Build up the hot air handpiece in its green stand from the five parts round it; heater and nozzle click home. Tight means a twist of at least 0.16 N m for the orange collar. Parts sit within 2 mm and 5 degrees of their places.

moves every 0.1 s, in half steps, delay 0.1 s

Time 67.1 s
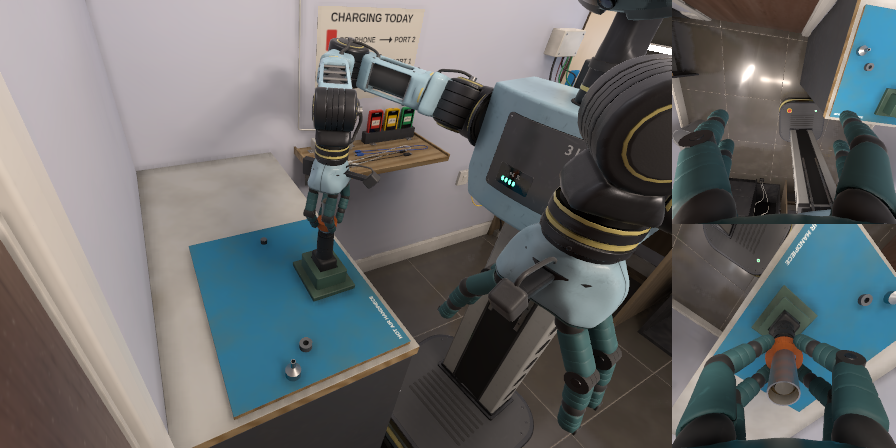C536 R506602397500600500462500408018t518483631i519517630m481517630r481483630e512545473 L551569305500600500444500583112t519566631i519434631m481434631r481566631e624526286

R502514502
R504510500
R504508500
hold
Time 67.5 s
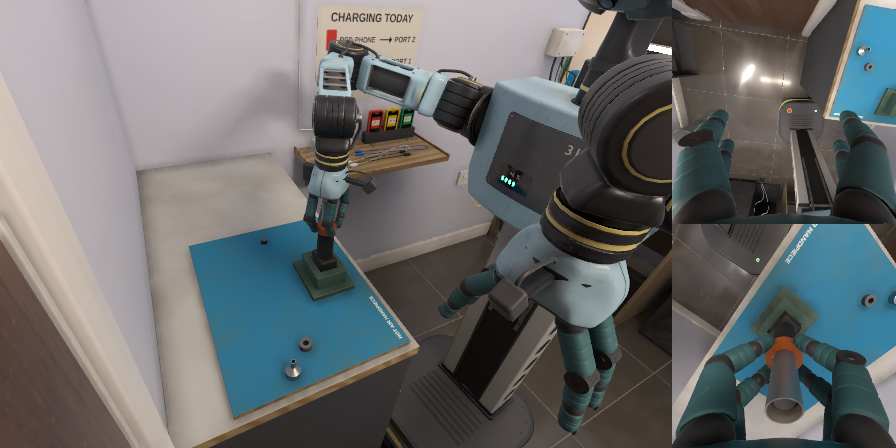C536 R506605397500600500462500408018t518483631i519517630m481517630r481483630e512546474 L551569305500600500444500583112t519566631i519434631m481434631r481566631e624526286

R502502502
Rt500507498i501488496m501488496r501511496
Rt500508498i501486495m501486495r501513495
Rt500509497i501485494m501485494r501515494
R502502500500506500500i501485494m501485494
R502502500500544500500i501485494m501485494r501514495e500492496
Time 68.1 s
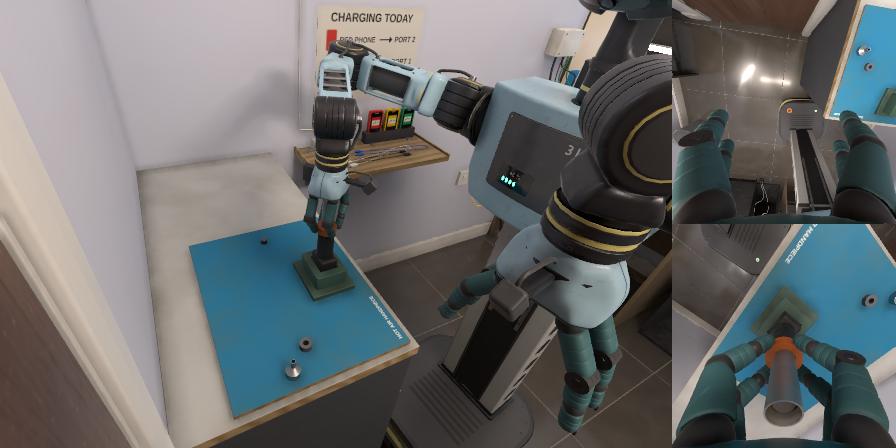C536 R506605397500600500462500408017t519483631i519517630m481517630r481483630e512546474 L551569305500600500444500583112t519566631i519434631m481434631r481566631e624526286

R502502502500586500500i501485494m501485494
R502502502500618500500
R502502502500630500500
R502502502500634500500
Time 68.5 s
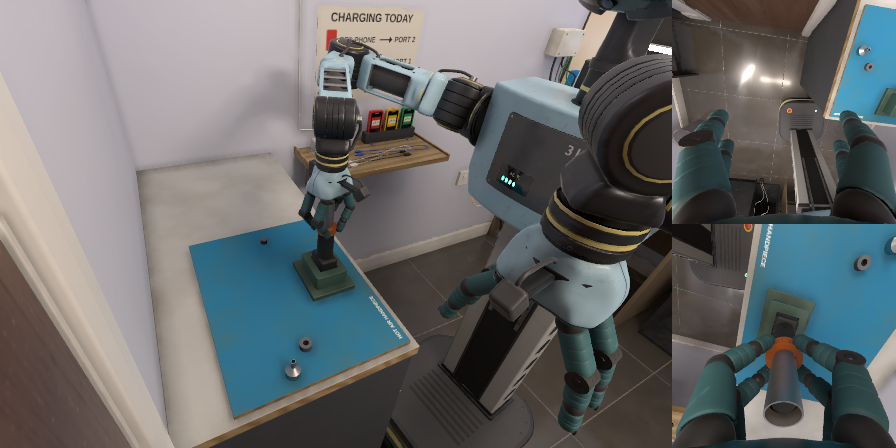C536 R506605397500600500422500437017t519483630i519517630m481517630r481483630e512545474 L551569305500600500444500583112t519566631i519434631m481434631r481566631e624526286

R502502502500634500500e500492496
R502502502500634500500
R502502500500632500500
R502502502500632500500
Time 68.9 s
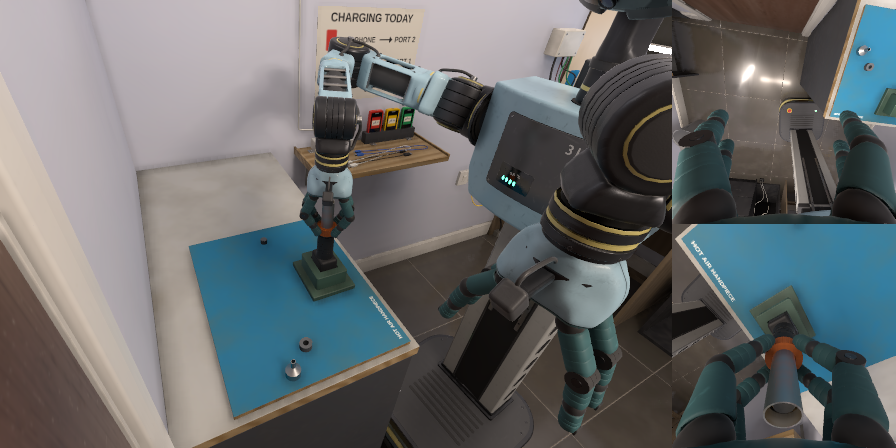C536 R506605397500600500401500513017t519483630i519517630m481517630r481483630e512544473 L551569305500600500444500583112t519566631i519434631m481434631r481566631e624526286

R502502502500632500500
R502502502500634500500
R502502500500634500500e500492496
R502502500500634500500
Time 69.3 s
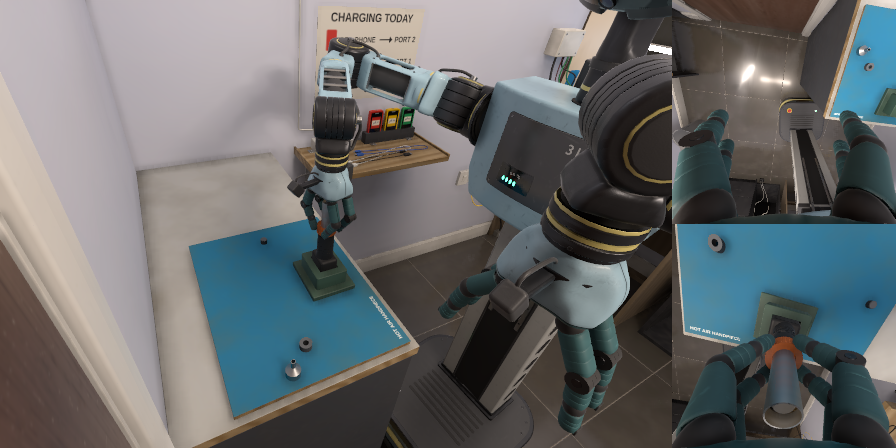C536 R506605397500600500440500580017t519483630i519517630m481516630r481483630e512545473 L551569305500600500444500583112t519566631i519434631m481434631r481566631e624526286

R502502502500634500500
R502502502500634500500
R502502502500634500500
R502502502500632500500e500494496
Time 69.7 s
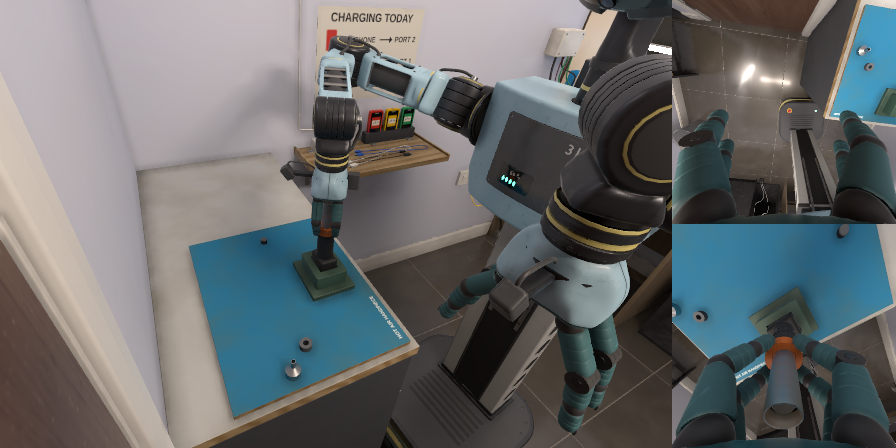C536 R506605397500600499516501599017t519483630i519517630m481516630r481483630e512544473 L551569305500600500444500583112t519566631i519434631m481434631r481566631e624526286

R502502502500632500500
R502502500500632500500
R502502500500634500500
R502502502500634498500i501486494m501486494r501515494e499494494
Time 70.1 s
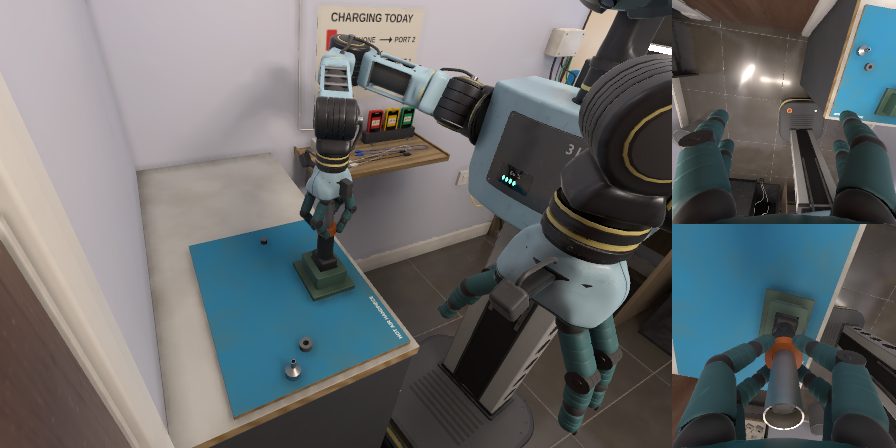C536 R506605397499600499582501558017t519483630i519517630m481516630r481483630e512543473 L551569305500600500444500583112t519566631i519434631m481434631r481566631e624526286

R502502502500634498500
R502500502500634500500i501486495m501486495r501515495
R502502502500634500500
R502502500500632500500
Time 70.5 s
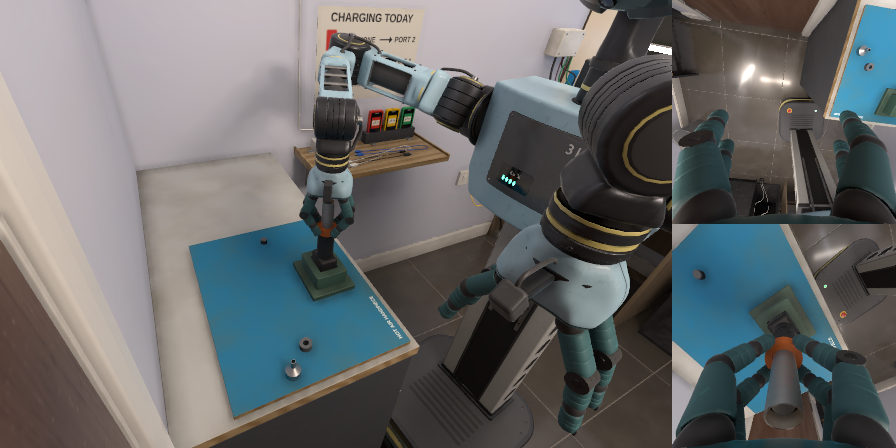C536 R506605397499600500598501481017t519483630i519517630m481516630r481483630e512543473 L551569305500600500444500583112t519566631i519434631m481434631r481566631e624526286

R502502502500632498500e499494494
R502502502500634498500i501486494m501486495r501515494
R502502502500626500500
R502502502500590500500
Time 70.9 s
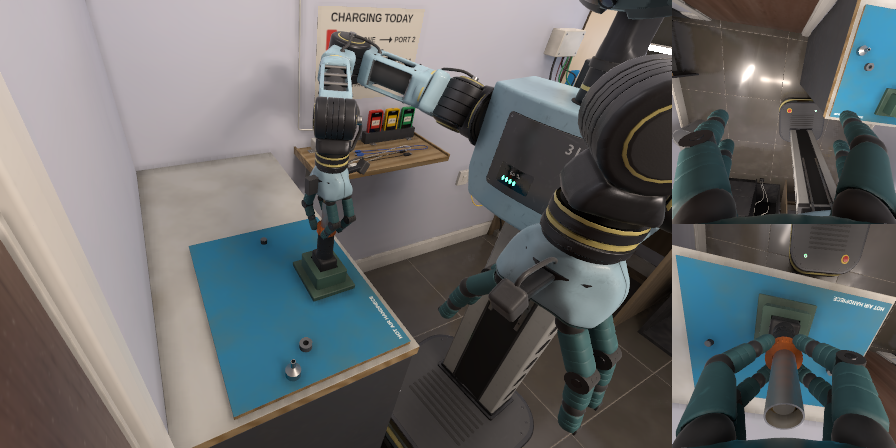C536 R506605397500600500555500416017t519483630i519517630m481517630r481483631e512542473 L551569305500600500444500583112t519566631i519434631m481434631r481566631e624526286

hold
Ri501486494m501486494r501515494
Ri501486494m501485494r501515494
Ri501486494m501485494r501514494
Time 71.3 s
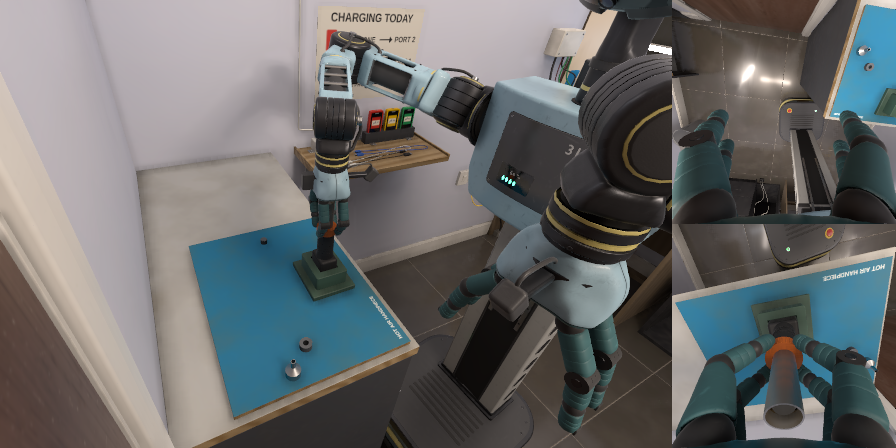C536 R506605397500600500529500404017t519483630i519517630m481517630r481483630e512542473 L551569305500600500444500583112t519566631i519434631m481434631r481566631e624526286

Rt499507498i501489496m501489496r501511496
R502500500t500502499i500496499m500496499r500504499
R502500500500494500500t500499500i500501500m500501500r500499500
R502500500500456500500t500497500i500503500m500503500r500497500
R502500502500412500500t500495500i500505500m500505500r500495500
R502500502500380500500e500500498
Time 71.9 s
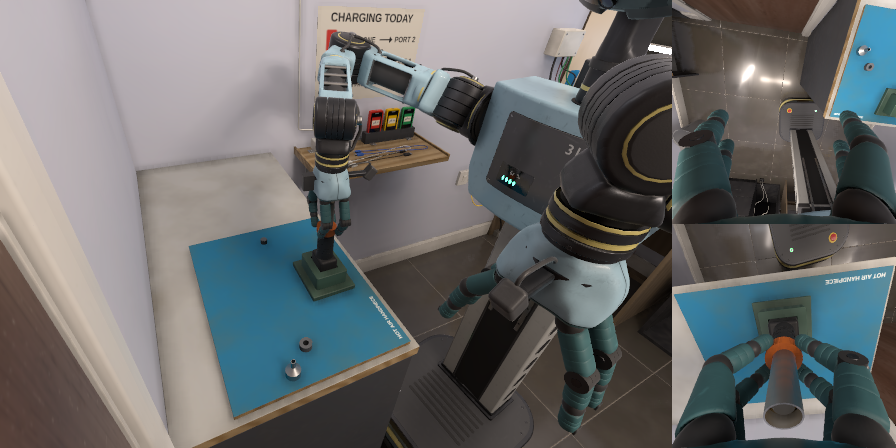C536 R506605397500600500542500409022t519481631i519520630m481519630r481480631e512542473 L551569305500600500444500583112t519566631i519434631m481434631r481566631e624526286

R502500502500370500500
R502498500500366500500t500498500m500502500r500498500
R502498500500366500500
R502498500500366500500i500501500m500502500e498500496
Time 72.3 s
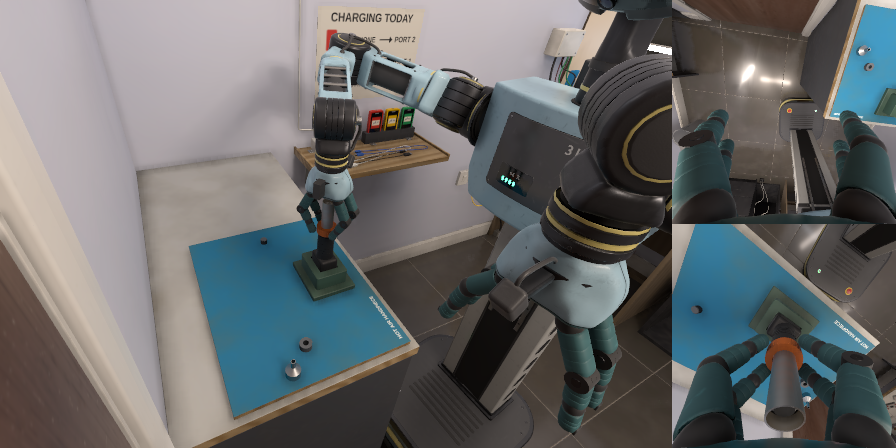C536 R506605397500600500594500465030t519477631i519523630m481523631r481477631e512543473 L551569305500600500444500583112t519566631i519434631m481434631r481566631e624526286

R502500502500366500500i500501501
R502500502500366502500i500501501r500499500
R502500502500366502500i500501501
R502498500500366500500t500499500e500498500
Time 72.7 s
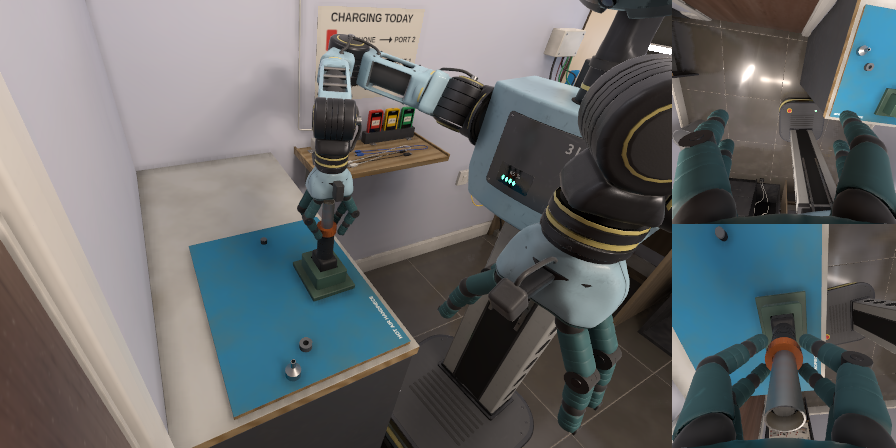C536 R506605397500600500589500545031t519476631i519524631m481524631r481476631e512543473 L551569305500600500444500583112t519566631i519434631m481434631r481566631e624526286

R502498500500366500500
R502498500500368500500
R502498502500366500500
R502500502500366500500
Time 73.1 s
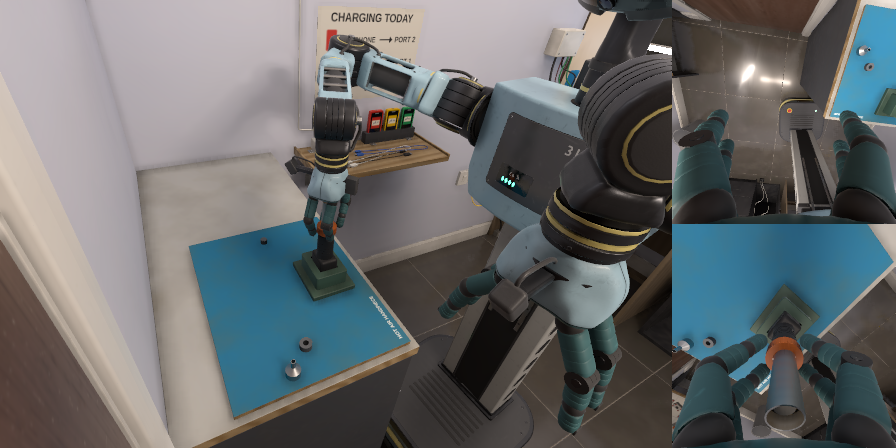C536 R506605397500600500529500596033t519475631i519524631m481524631r481476631e512543473 L551569305500600500444500583112t519566631i519434631m481434631r481566631e624526286

R502500502500366500500e498502498
R502500500500366500500
R502498500498366500500
R502500500500366500500
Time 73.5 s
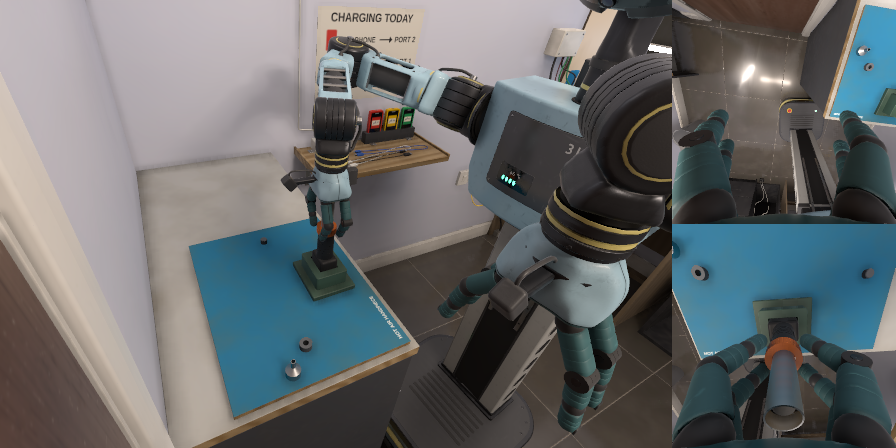C536 R506605397500600500450500587033t519475631i519524631m481524631r481476631e512544473 L551569305500600500444500583112t519566631i519434631m481434631r481566631e624526286

R502498502500368500500e500500500
R502498502500368500500
R502498502500366500500t500504501i500495500m500496501r500504501
R502500500500366500500
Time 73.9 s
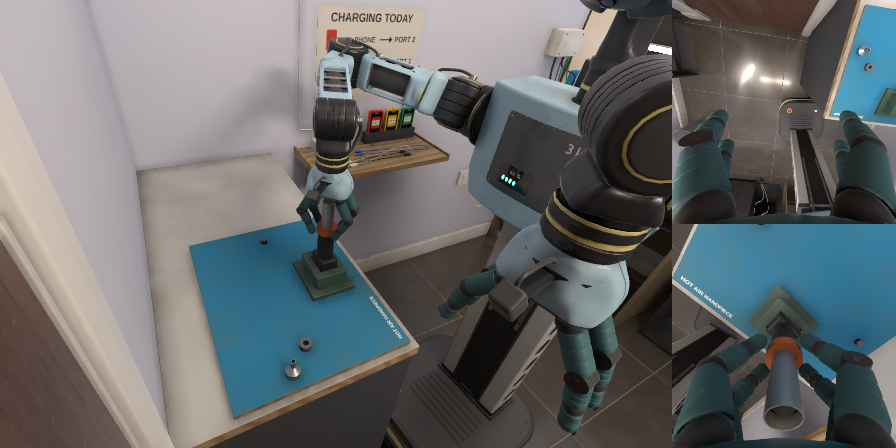C536 R506605397500600500403500524033t519475631i519524631m481524631r481476631e512545473 L551569305500600500444500583112t519566631i519434631m481434631r481566631e624526286

R502500500500374500500t500505500i500495500m500496500r500505500e500498500
R502500502500412500500t500506500i500495500m500495500r500506500
R502498502500454500500t500506500i500495500m500494500r500506500
Rt500501500i500499500r500503500
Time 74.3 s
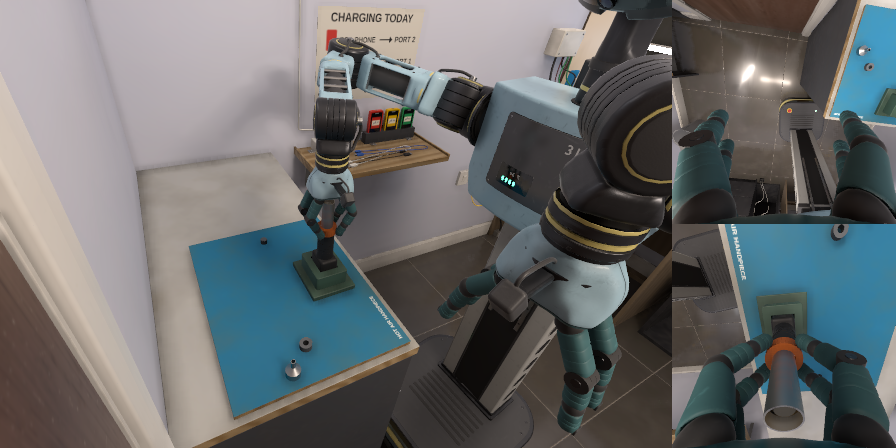C536 R506605397499600500409499458022t519482631i519519632m481519631r481481632e512545473 L551569305500600500444500583112t519566631i519434631m481434631r481566631e624526286

R502500500500504500500t499503499i500494498m500496499r500505498
R502500500500546500500t499507497i500487495m500490496r500512495
R502500500500590500500t500511496i500482493m500484493r500517493
R502500500500620500500m500484493
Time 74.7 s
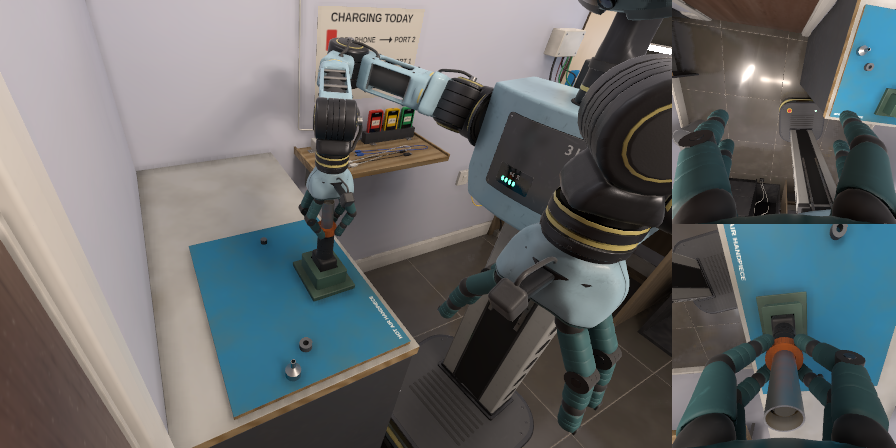C536 R506606397500600500405500469019t519483631i519518631m481518631r481483631e512545473 L551569305500600500444500583112t519566631i519434631m481434631r481566631e624526286

R502498500500630500500t500510496
R502498502500632500500e500494498
R502498502500634500500
R502498502500634500500
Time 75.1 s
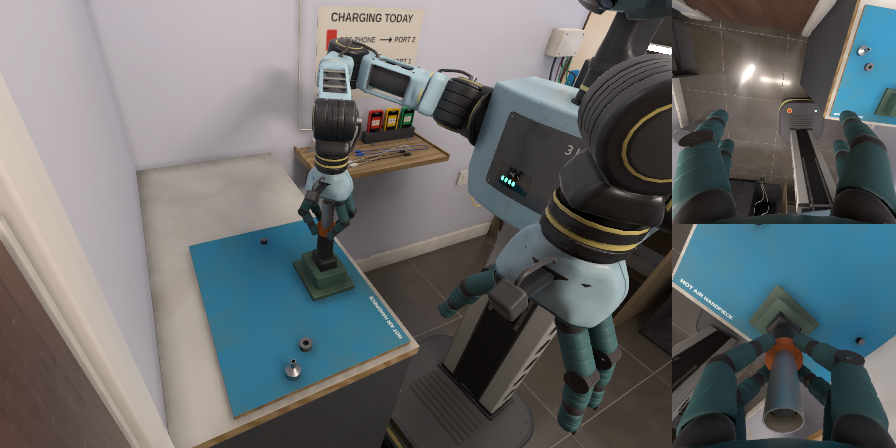C536 R506606397500600500411500545017t519484631i519517631m481517631r481483631e512545473 L551569305500600500444500583112t519566631i519434631m481434631r481566631e624526286

R504498500500636500500
R504498500500634502500e500492498
R502498500500634502500
R502498502500634502500
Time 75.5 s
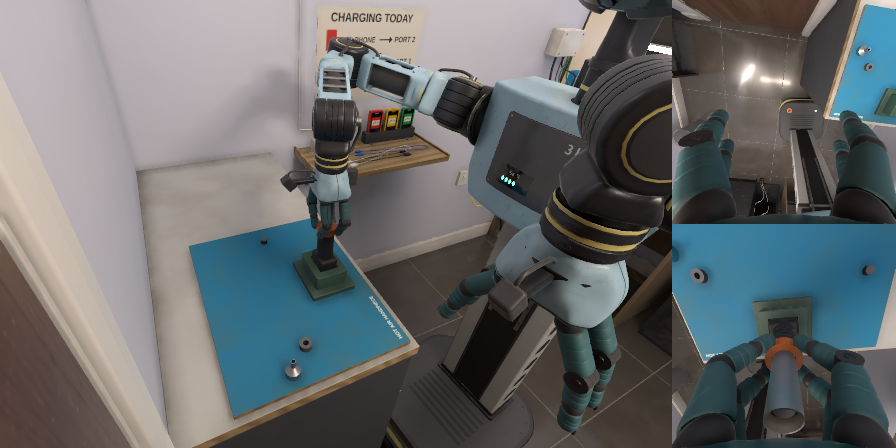C536 R506606397500600500472500596017t519484630i519517631m481517631r481483631e512544473 L551569305500600500444500583112t519566631i519434631m481434631r481566631e624526286

R502498502500634500500
R502498502500634500500
R502498500500634500500e500492498
R502498500500636500500
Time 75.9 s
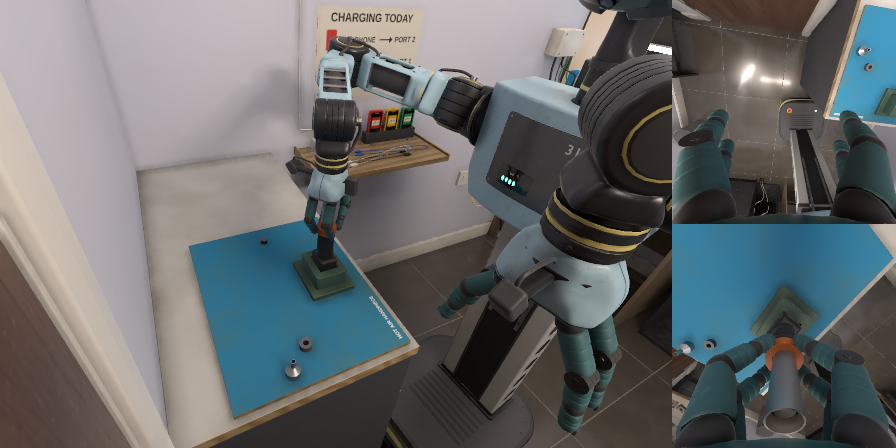C536 R506606397500600500550500586017t519484630i519517631m481517631r481483631e512544473 L551569305500600500444500583112t519566631i519434631m481434631r481566631e624526286

R502498500500636500500
R502498500500634500500
R502498500500634500500e500492496
R502498502500634500500
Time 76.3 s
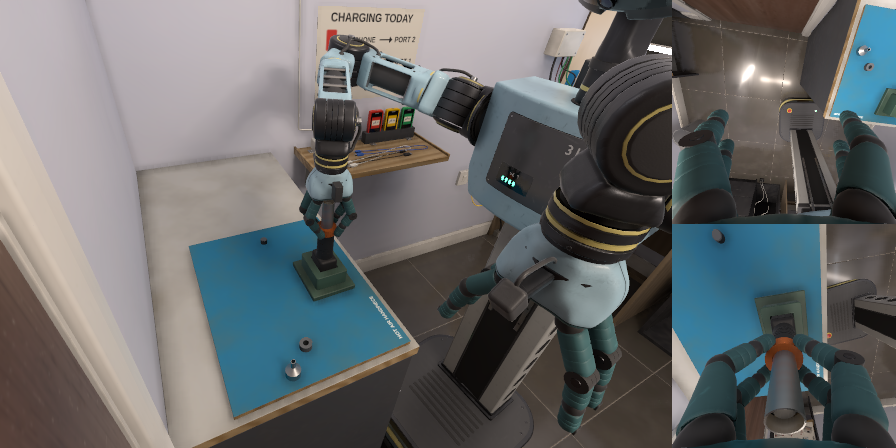C536 R506606397500600500598500522017t519484630i519517631m481517631r481483631e512543473 L551569305500600500444500583112t519566631i519434631m481434631r481566631e624526286

R502498502500634500500
R504498502500634500500
R502498500500634500500
R502498500500634500500e499492494
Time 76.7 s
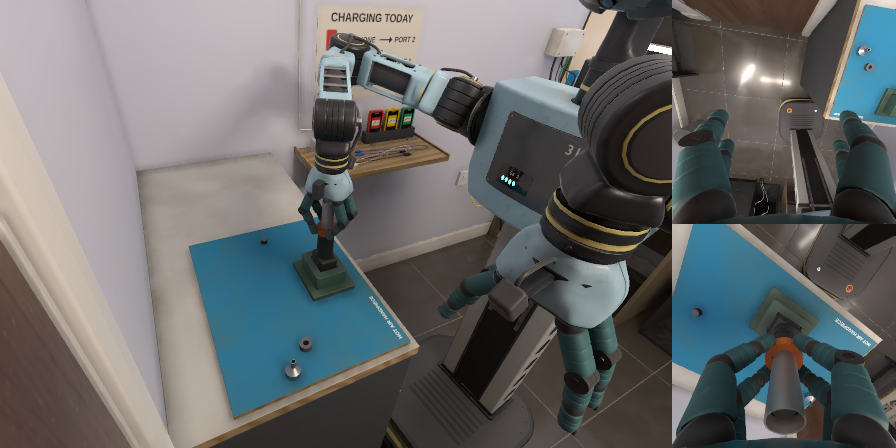C536 R506606397500600500583500444017t519484630i519517631m481517631r481483631e512543473 L551569305500600500444500583112t519566631i519434631m481434631r481566631e624526286

R502498500500628500500
R502498500500590500500
R502498502500546500500
hold
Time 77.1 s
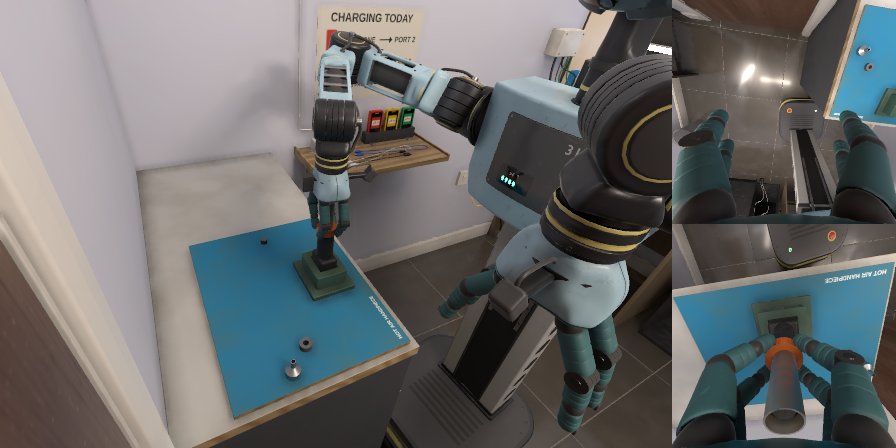C536 R506606397500600500530500405017t519484630i519517631m481517631r481483631e512542473 L551569305500600500444500583112t519566631i519434631m481434631r481566631e624526286

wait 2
Rt499507498i500488496m500489496r500512496
R504496500500492500500t500502499i500496499m500496499r500504499
R504496500500454500500t500499500i500501500m500501500r500499500
R502498500500412500500t500497500i500503500m500503500r500497500
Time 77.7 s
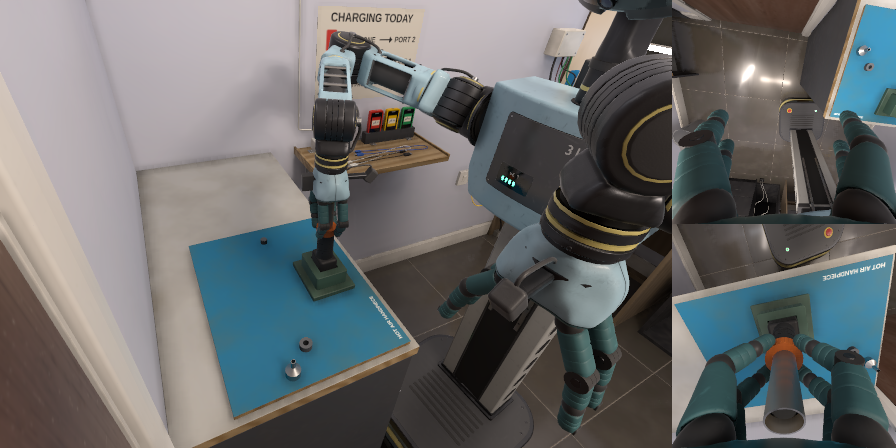C536 R506606397500600500528500404018t519483631i519518631m481517631r481483631e512542473 L551569305500600500444500583112t519566631i519434631m481434631r481566631e624526286

R502498502500382500500t500495500i500505500m500505500r500495500
R502498502500370500500t500493500i500506500m500507500r500494500e500498498
R502498500500366500500t499494500m500506500
R502500500500366500500t499497500i500502500m500503500
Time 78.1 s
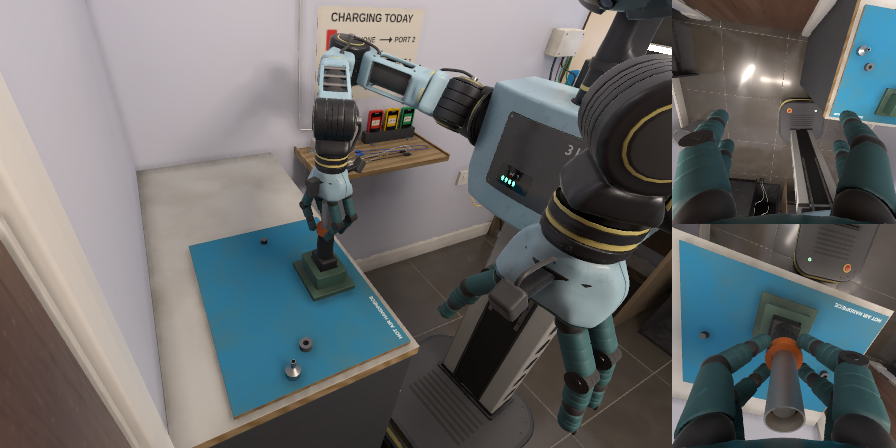C536 R506606397500600500578500438028t519478631i519522631m481522631r481478631e512543473 L551569305500600500444500583112t519566631i519434631m481434631r481566631e624526286

R502500500500366502500r500499500
R502500500500366502500t500501500m500499500
R502498502500366500500e498502496
R502498502500366500500
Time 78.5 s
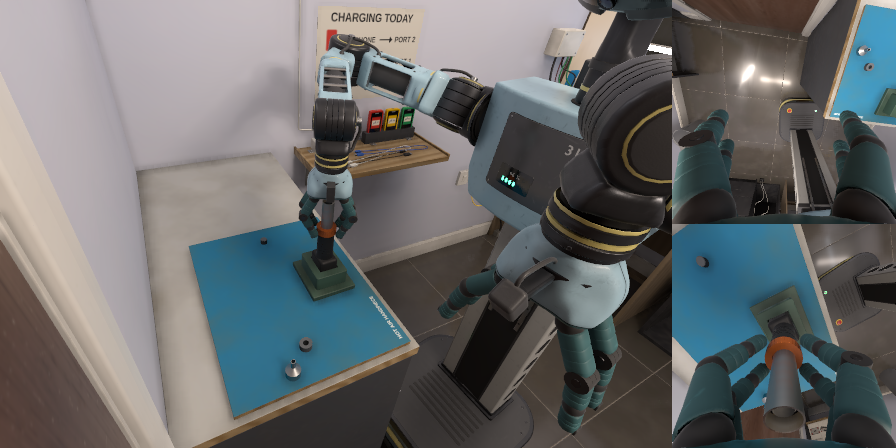C536 R506606397500600500599500515033t518475631i519525631m481525631r481475631e512543473 L551569305500600500444500583112t519566631i519434631m481434631r481566631e624526286

R502498502500366500500
R502500502500366500500e500500498
R502500502500366500500
R502498500500366500500
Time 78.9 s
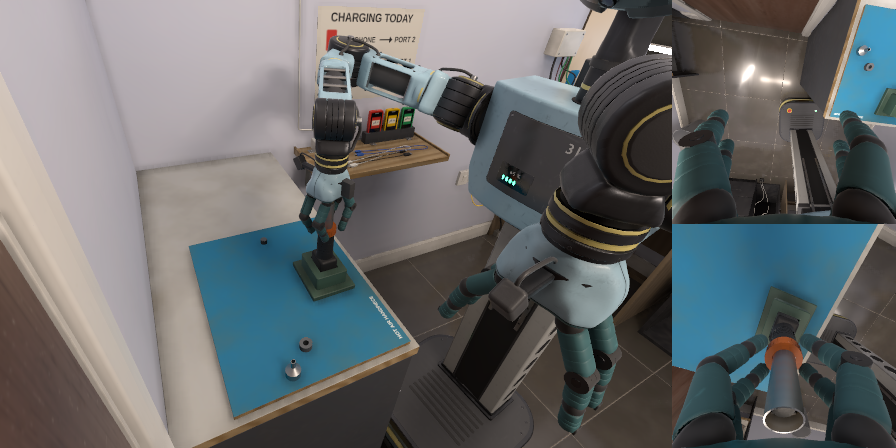C536 R506606397500600500557500582033t519476631i519525631m481524631r481475631e512544473 L551569305500600500444500583112t519566631i519434631m481434631r481566631e624526286

R502498500500364500500
R502500500500366500500e498502496
R502500502498366500500
R502498502498366500500
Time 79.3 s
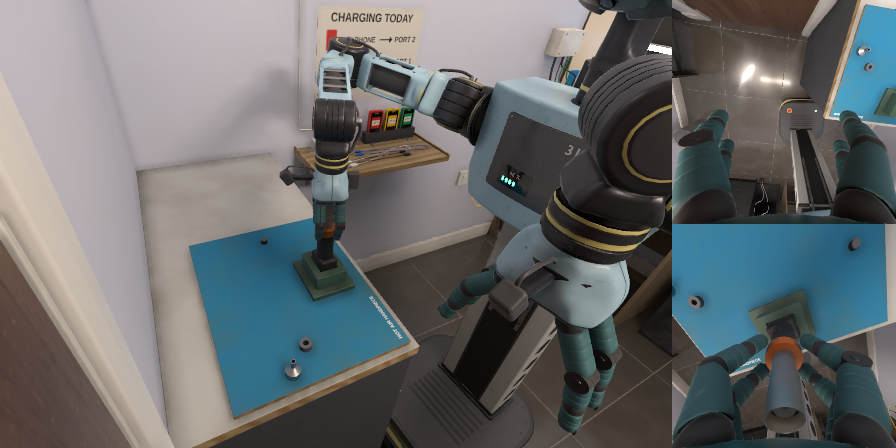C536 R506606397500600501479499598033t519476631i519525631m481524631r481475631e512544473 L551569305500600500444500583112t519566631i519434631m481434631r481566631e624526286

R502498502500366500500
R502498500500366500500e500498500
R502500500500366500500
R502498500500366500500t500504500i500494500m500495500r500506500
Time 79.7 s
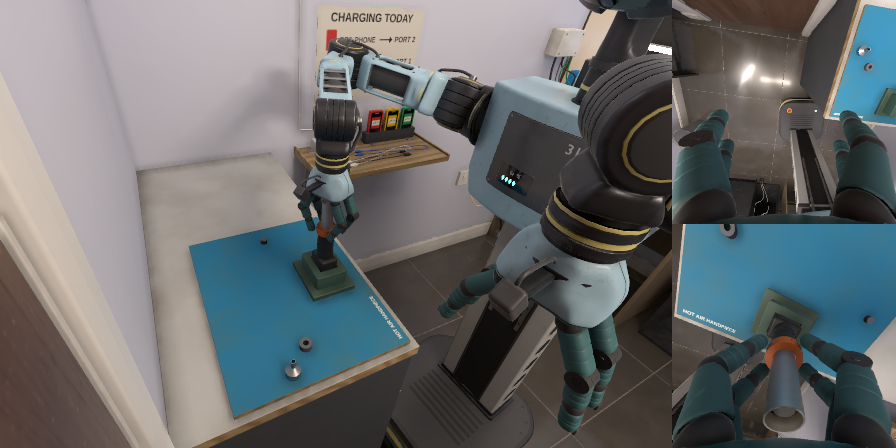C536 R506606397500600500414500552033t519476631i519525631m481524631r481475631e512545473 L551569305500600500444500583112t519566631i519434631m481434631r481566631e624526286

R502498502500366500500
R502500502500374500500t500504500i500494500m500495500r500506500
R502500502500410500500t500504500i500494500m500495500r500506500e500496498
Rt500504500i500499499m500501500r500506499
